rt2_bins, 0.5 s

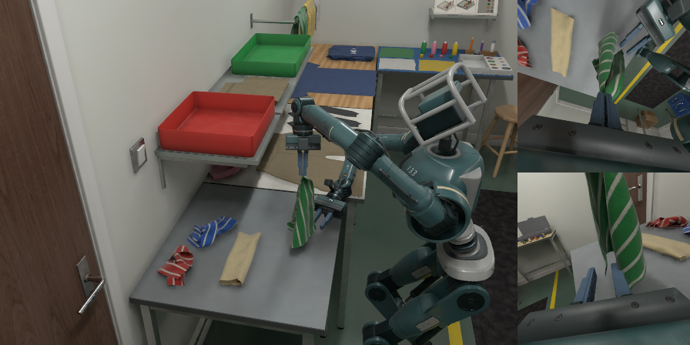R 409 80 83, 33 93 -18, 94 -34 -1, 27. L 461 119 313, -7 33 -94, -98 -18 1, 2. Base. Camera 267 1436 1095, 22 -83 -51, -97 -24 -3

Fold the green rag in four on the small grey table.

0 136 143 125 128 128 128 192 128 128 128 128 128 128 248 128 128 128
